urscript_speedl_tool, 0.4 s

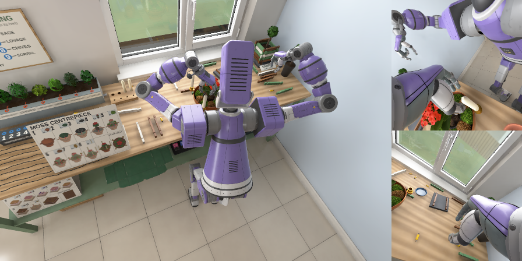R 550 791 979, 0 100 1, -30 -1 95, 22, tips 15 21 124, 15 73 125, 6 43 74, -10 40 66. L 142 868 821, 0 100 0, -99 0 11, 38, tips 15 -20 125, 24 -73 125, 7 -74 125, -10 -40 66. Base. Camera 1947, 8 84 53, 100 -9 0

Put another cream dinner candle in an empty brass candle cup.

speedl(in_tool([0.000, 0.000, 0.000, 0.00, 0.00, 0.00]), a=5) # right
rq_move(197) # right
set_thumb([0.000, 0.000, 0.000]) # right
set_index([0.000, 0.000, 0.000]) # right
set_middle([0.000, 0.000, 0.000]) # right
set_ring([0.000, 0.000, 0.000]) # right
speedl(in_tool([-0.063, 0.108, -0.056, 0.00, 0.00, -0.42]), a=5) # left
rq_move(155) # left
set_thumb([0.000, 0.000, 0.000]) # left
set_index([0.000, 0.000, 0.000]) # left
set_middle([0.000, 0.000, 0.000]) # left
set_ring([0.000, 0.000, 0.000]) # left
set_base([0.000, 0.000, 0.000])
